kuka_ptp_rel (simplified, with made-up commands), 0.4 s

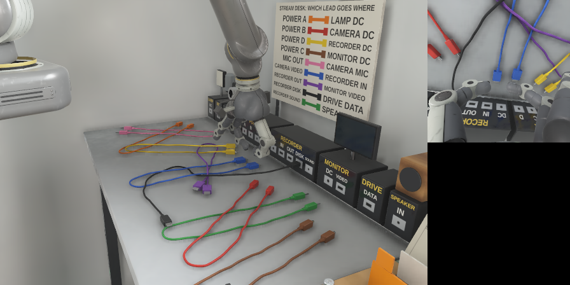R joints 33 46 14 108 -23 26 -96, 575 -191 909, 12 1 -99, 16 99 3, 29, tips 0 -27 157, 30 125 157, 0 25 160, -30 125 157. Torso joints 880. Base. Camera -112 -824 1267, 62 71 -34, 75 -66 0

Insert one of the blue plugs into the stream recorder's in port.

PTP_REL {A1 0.83, A2 0.74, A3 -0.85, A4 4.78, A5 -0.11, A6 -6.31, A7 1.03}
GRIP(29.0)
SET_index({index_x 0.0, index_y -1.1, index_z 0.6})
